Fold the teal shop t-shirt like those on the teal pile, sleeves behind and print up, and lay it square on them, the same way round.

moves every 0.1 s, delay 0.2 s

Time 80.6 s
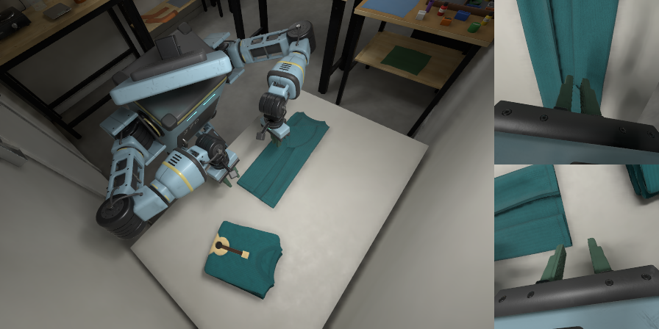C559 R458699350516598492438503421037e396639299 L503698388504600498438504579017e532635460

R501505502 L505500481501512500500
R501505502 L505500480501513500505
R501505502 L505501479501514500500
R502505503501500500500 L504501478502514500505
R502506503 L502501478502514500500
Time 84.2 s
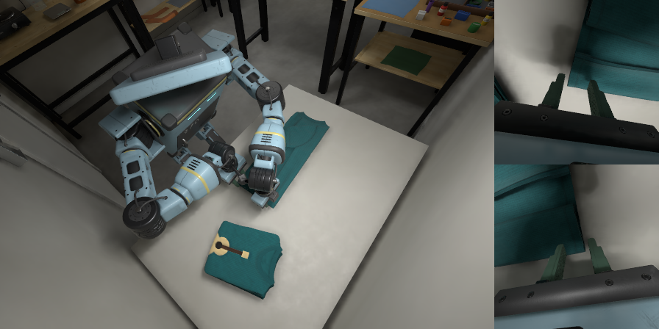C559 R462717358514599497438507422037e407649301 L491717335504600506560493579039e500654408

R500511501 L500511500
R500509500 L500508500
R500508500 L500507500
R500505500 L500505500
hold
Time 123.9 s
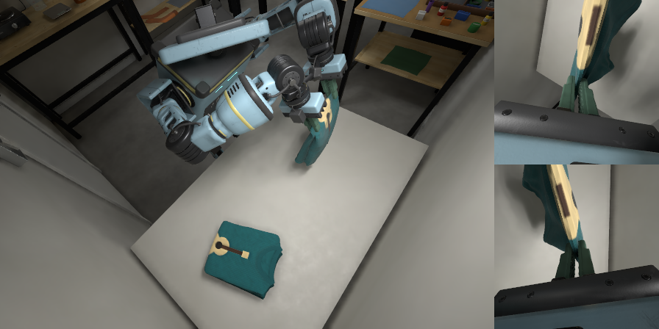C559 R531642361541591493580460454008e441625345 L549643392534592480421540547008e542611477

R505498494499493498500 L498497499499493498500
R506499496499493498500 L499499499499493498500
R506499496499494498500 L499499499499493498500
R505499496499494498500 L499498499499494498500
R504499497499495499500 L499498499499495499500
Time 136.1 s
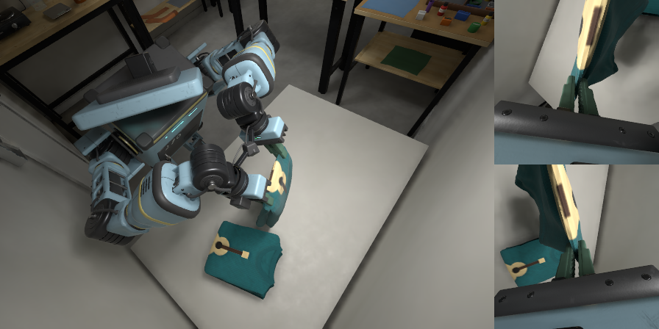C559 R493641305547588499584454472007e400628292 L504641338543589485416545529008e494608421

B500489500
B500490500
B499490500
B499490501
B500490501
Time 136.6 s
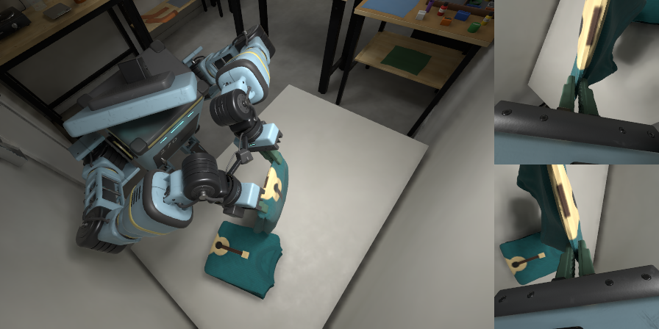C559 R489641301547588499584454472007e396628288 L500641334543589485416545529008e491608417

B500491500
B500491500
B500492500
B500493500
B500493500
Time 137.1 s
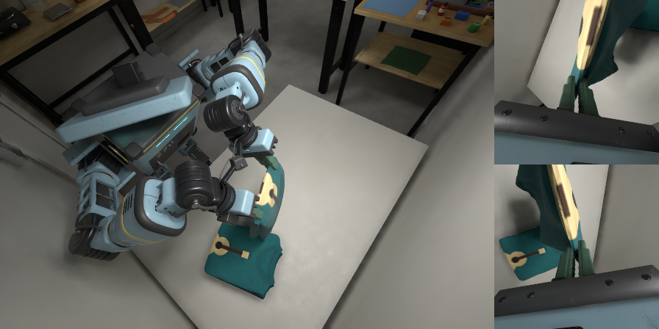C559 R486641297547588499584454472007e393628284 L497641330543589486416545529008e487608413

B500494500
B500495500
B500496500
B500496500
hold
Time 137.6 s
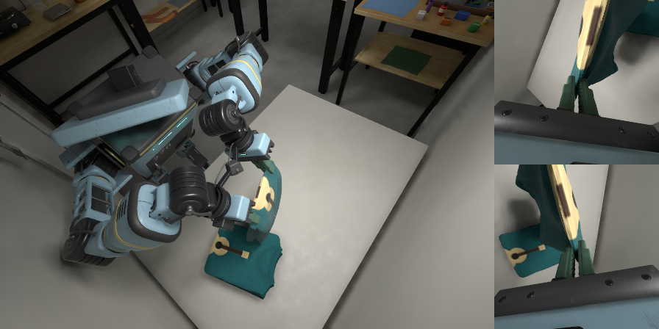C559 R484641294547588499584454472007e391628281 L495641328543589486416545529008e485608410

B500498500
hold
hold
hold
hold
hold
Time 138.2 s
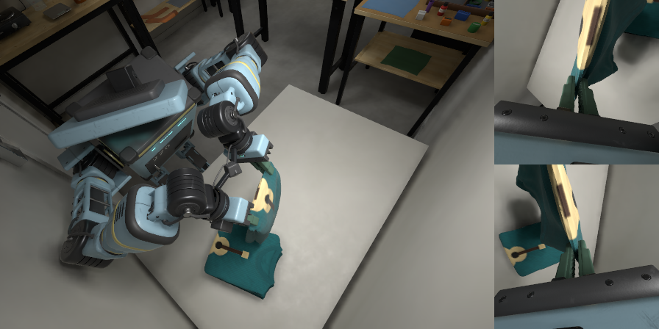C559 R483641294547588499584454472007e390628280 L494641327543589486416545529008e484608409

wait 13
R503500499499500499500 L503500499499500499500
R505501497 L506501497
R507501496498500498500 L508501496499500498500
R508501495497501498500 L508501495498501497500
R509501494497501498500 L508501494498501497500
R510501494497501497500 L510501494498501497500
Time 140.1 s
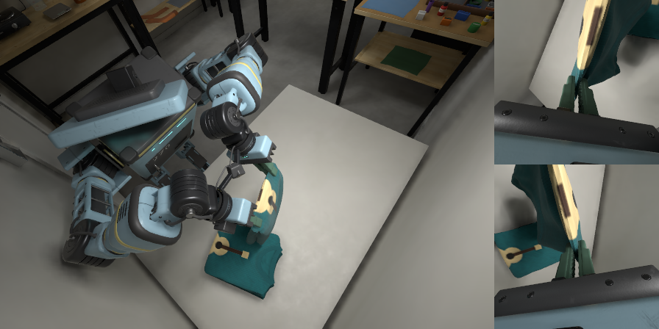C559 R486642292549587497583452472007e390628280 L497642325545588484417548528008e484609409

R510502493497501497500 L511501493498501497500
R510502492497501497500 L511502493497500497500
R511501492497501496500 L511502492497500496500
R511502492497501496500 L511502492497501496500
R511502491497501496500 L511502491498501496500
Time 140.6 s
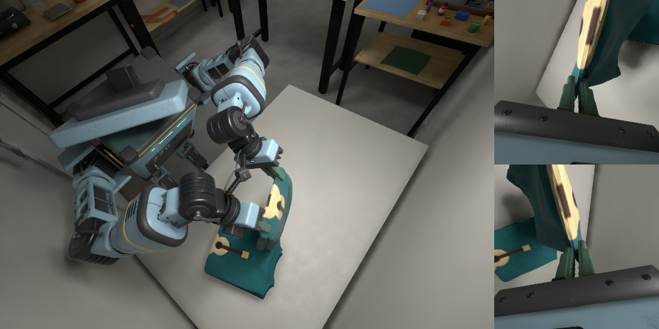C559 R491642289553584491580447473007e393629281 L502642322549584479420554527008e485610408

R511502490497501496500 L512502491497501496500
R511502490497501496500 L511502490497501496500
R511503490497501495500 L511502490497501496500e499501498
R510503490497500495500 L510502490498501496500
R509502489498500496500 L509502490498501495500
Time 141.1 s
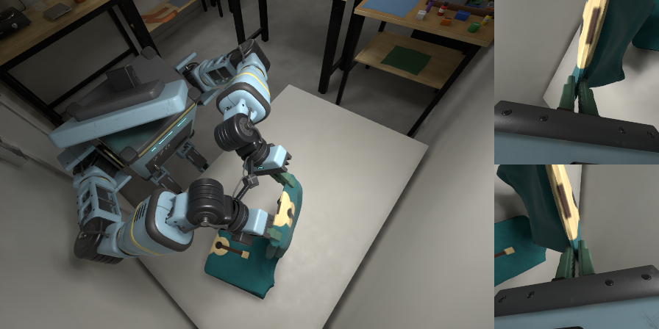C559 R497644284559580486575440474007e395631282 L509644316555579474425560526008e486613407

R509502489498501496500 L509503490497501496500
R509503490498501496500 L509502491497500496500
R508503491498500496500 L508502492498500496500
R507502491498500496500e500501499 L507502491498501497500
R506502491498501496500 L506502491498501497500
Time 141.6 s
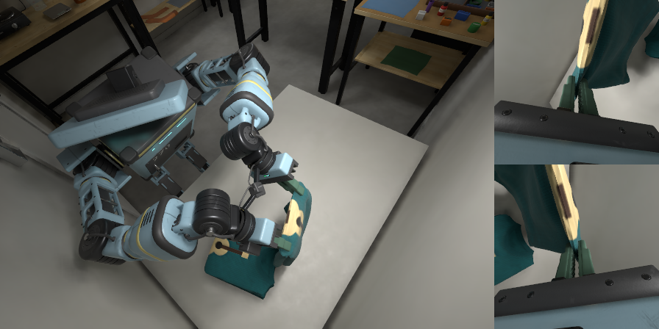C559 R503645278565574483571433476007e396633282 L514645311561574470430567524008e485614404

R505501492498501497500 L505502493498501497500
R505501493498500497500 L504501494498500497500
R504501495 L504501495499500498500
R502501497499500499500 L503501497
L501500499
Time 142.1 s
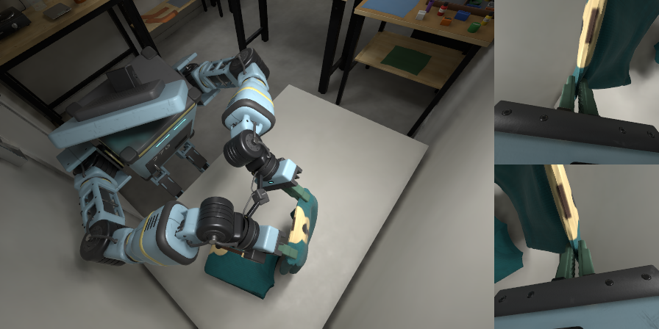C559 R506646274569570481566429478007e396634281 L517646307564570467434572522008e485616402

hold
R500500500
hold
hold
hold
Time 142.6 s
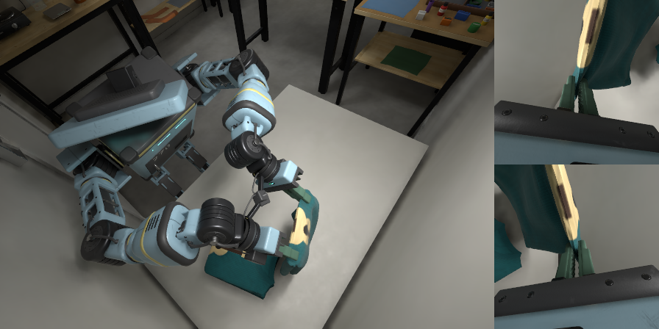C559 R506646274569570480566428478007e396635281 L517646306564569467434572523008e485617401

hold
hold
hold
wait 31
Re502511499
Re507518500
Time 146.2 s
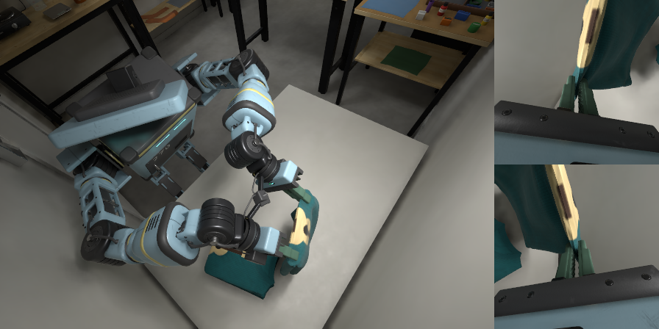C559 R506646274569570480566428478007e396635281 L517646306564569467434572523008e485617401

Re509521501
R500502500e510523503 Le501503500
Re510520504 L500497500499500499500e499496502
R500500500e509519505
Re511520507
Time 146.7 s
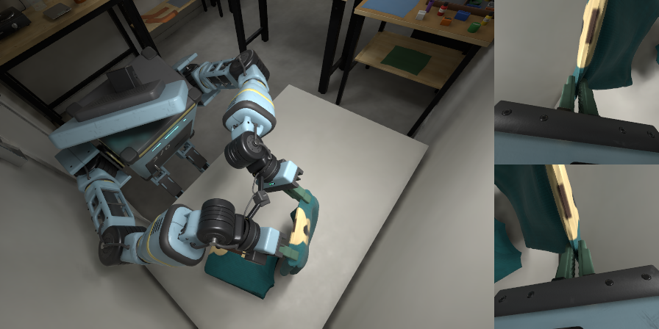C559 R506646274569570480566428478007e399644282 L517646306564569467434572523008e485617401

Re512519509
R500501500500501500500e512518510
R500501500e512517511
Re513516513
Re513515514
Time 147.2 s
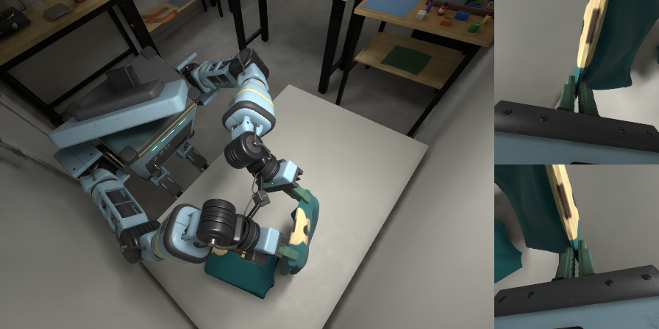C559 R506646274569570480566428477007e405654286 L517646306564569467434572522008e485616401

Re513513515
R500501500e513513516
Re513511517
Re513509518
R500500500e513508519
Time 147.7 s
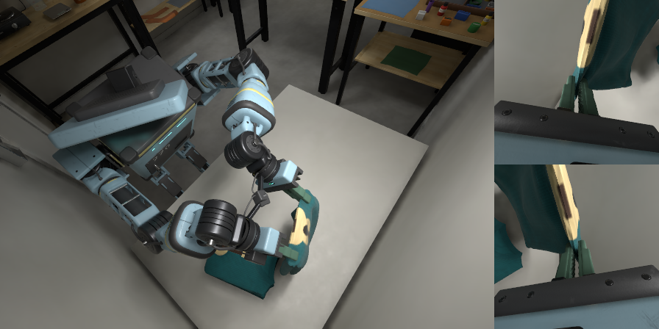C559 R506646274569570480566428477007e412661294 L517646306564569467434572522008e485616401

Re512506518
R500501500
hold
hold
hold
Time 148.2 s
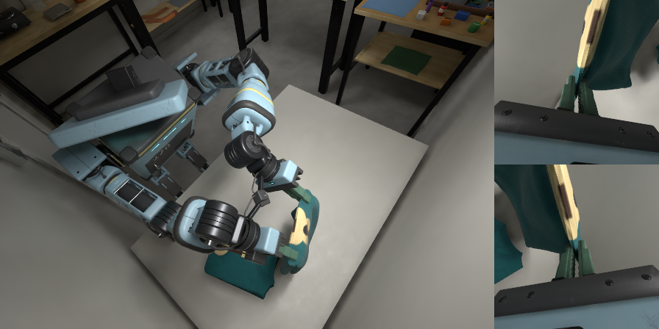C559 R506646274569569480566428477007e418665303 L517646306564569467434572522008e484616401

L500500501
hold
R500500500 L500500500
L500501500
R500501500e501499503 Le500498500
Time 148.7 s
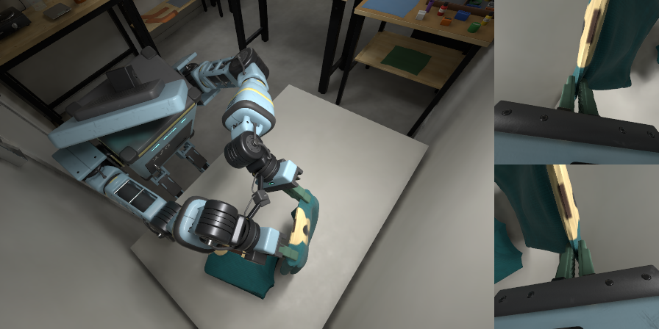C559 R506646274569569480566428477007e418665303 L517646307564569467434572522008e485616402

Re500498504 Le500495500
R501501500e498497503 L501500500e500493500
Re496497502 Le501493500
R500502500e496496502 L500502500e501491500
Re495495502 Le500490500
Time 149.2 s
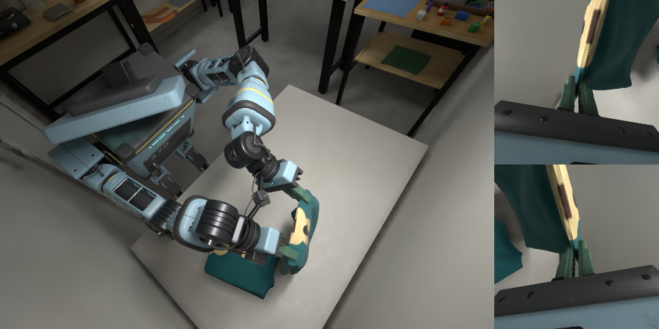C559 R506647274569569480566428477007e418664304 L517646306565569467434572522008e485614402

Re494494503 Le499489500
R500502500e493492504 L500501500e498488500
Re492490505 Le498488500
Re492489505 Le496487499
R499502500500500500500e491488506 Le495488499
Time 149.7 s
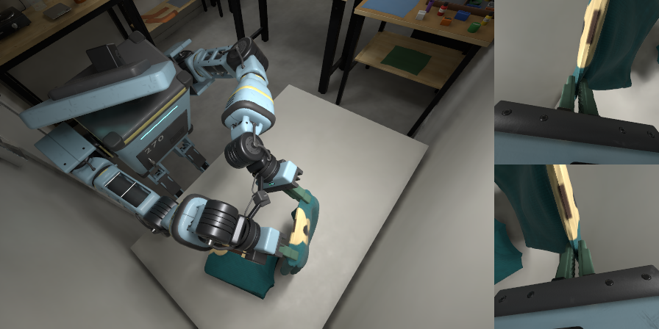C559 R506647274569569480566428477007e415661306 L517647306565569467435572522008e485608402

Re491487506 L500502500501500501500e494489499
Re491484507 Le492488499
Re491484506 L499502501e492490500
R500500500e491482507 L499500501e491491500
Re492483507 L500500501e491493500
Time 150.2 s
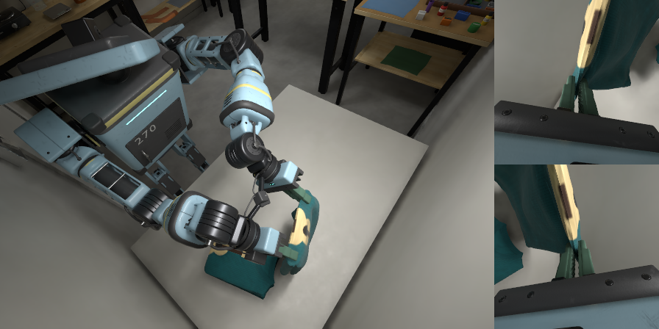C559 R506647274569569480566428477007e410654309 L517647306564570467434572523008e481601401

R499499500e493484506 L500499500e491494500
Re495488505 L500500500e492496500
R500497500e496489503 L500497500500500499500e494496500
Re498492502 Le496498501
hold
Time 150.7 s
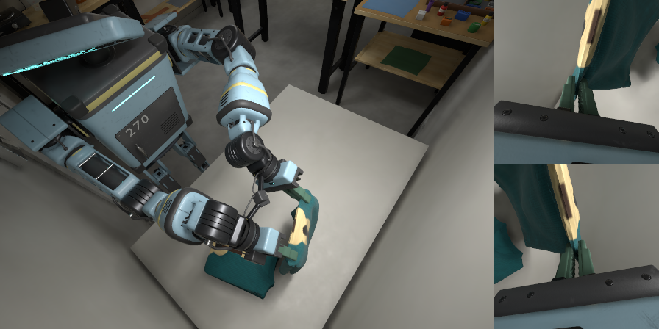C559 R506647273569569480566428477007e405645312 L517646306564569467434572523008e476598401

L500498500
hold
hold
hold
hold
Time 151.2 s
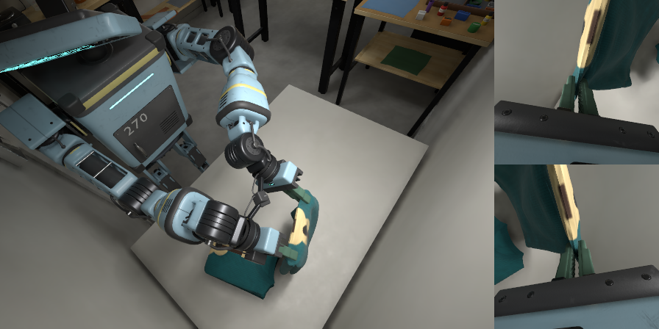C559 R506647274569570480566428477007e405643313 L517647306564569468434572523008e475598400

hold
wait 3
R499499497 L499499497
R498500493499500499500 L498500494499501499500
R498501491 L498501491
R498502491 L498501491
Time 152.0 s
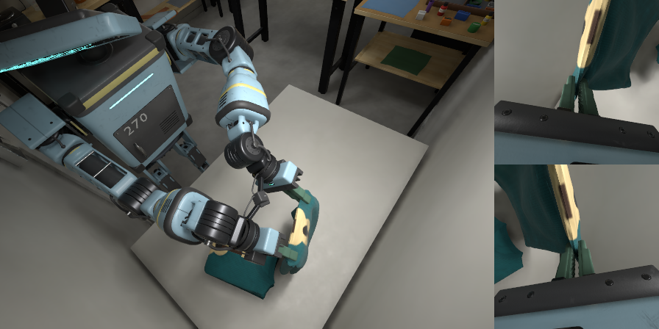C559 R506647273569569480566428477007e405643313 L517646306564569467434572522008e475598400

R498501491499500499500 L498501491499500499500
R498501490 L498502491
R497503490499500498500 L497504491499500499500
R497503490 L497504490
R497505490499500499500 L497504490499500498500
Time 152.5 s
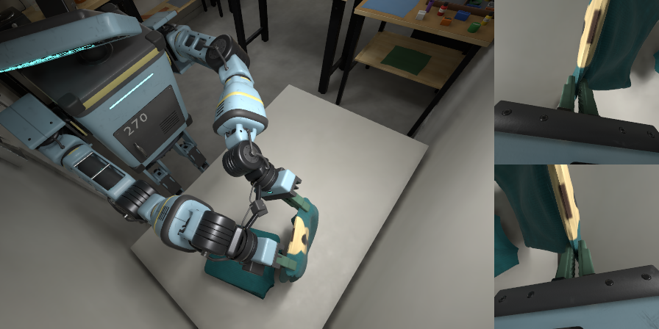C559 R505648268570568479565427478007e403643311 L516648301565568466435573522008e472601396

R497504490 L497504490
R496507490499501499500 L496506490499501499500
R496507490499501498500 L496506491499501499500
R495507491 L496507492
R495507492499500499500 L495507492499500498500
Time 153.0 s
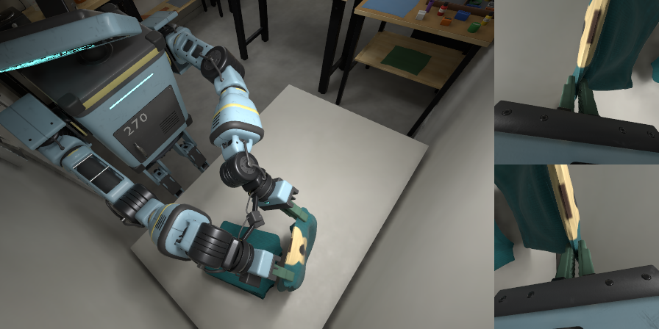C559 R503651262571567478563425478007e401644309 L514651295566566464437575521008e467605391

R495509492499500499500 L494509492
R494512493499500499500 L494512493499501499500
R494514494499501499500 L495514494
R495515494499501499500 L495515494
R495515494499501499500 L495515494499500499500
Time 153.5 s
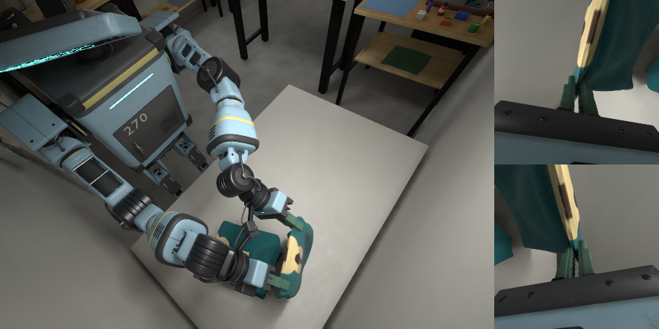C559 R500657258572565477562424479007e399648307 L512657291567564463439576521008e464610387

R494513494 L494513495499501499500
R493510496 L493510497
R492507499 L492507499500500501500
R488507502500500501500 L489506502e500495501
R485506504 L485506504500500501500
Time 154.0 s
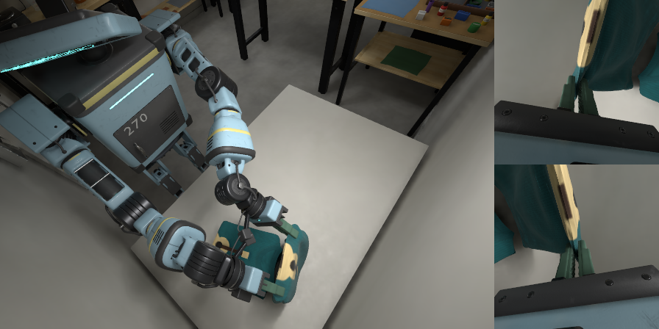C559 R497663255573564475561423479007e395654307 L508664288567564462439577521008e461615385

R484505505500500501500 L484505506500500501500
R483505507 L483505508
R483504507500500501500 L484505508500500501500
R484505506 L484505507501500501500
R485506505500500501500e492513504 L485506505501500501500
